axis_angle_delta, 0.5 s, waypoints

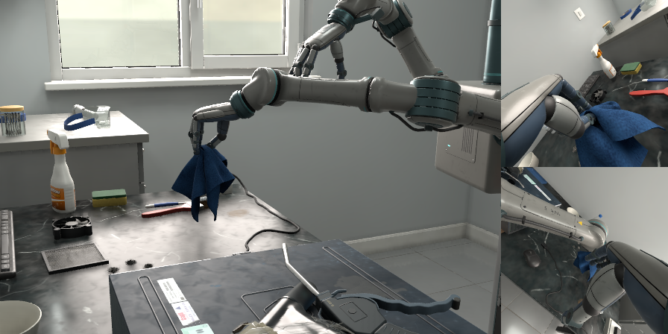R 493 0 376, 0 0 -100, 94 35 0, 93, tips 15 -10 122, 21 103 119, 4 105 123, -13 105 119, -28 101 98. L 774 -9 222, 30 -14 -94, -87 35 -33, 1, tips 18 -38 121, 22 -57 122, 4 -53 125, -13 -48 120, -28 -50 106. Camera 855 1217 469, -15 -96 -23, -99 16 0

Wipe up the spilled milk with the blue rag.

right position: 0.0 0.1 0.0
left position: 1.4 -3.9 -10.4; rotation: -0.11 -0.72 -0.69 0.9; gripper: 0.0; thumb: 0.3 -3.9 -2.6; index: -0.3 3.0 -1.5; middle: 0.1 1.8 -1.0; ring: 0.0 0.0 0.0; little: 0.0 0.0 0.0
